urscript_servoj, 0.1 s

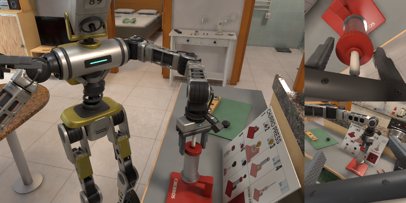R joints 14 51 57 131 -47 86 -33, 253 -263 513, 43 90 -11, 83 -34 43, 110. L joints 87 16 -81 62 83 -95 -150, 559 95 225, 0 0 -100, -27 -96 -1, 70. Torso joints 469. Base. Camera 946 -384 737, -68 54 -49, 62 79 0
servoj([0.2386, 0.8841, 0.9882, 2.2893, -0.8148, 1.4951, -0.5737]) # right
rq_move(0) # right
servoj([1.5116, 0.2744, -1.4161, 1.0741, 1.4476, -1.6651, -2.6243]) # left
rq_move(92) # left
set_torso([0.469])
set_base([0.000, 0.000, 0.0000])

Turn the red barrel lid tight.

servoj([1.5111, 0.2748, -1.4148, 1.0747, 1.4460, -1.6655, -2.6049]) # left
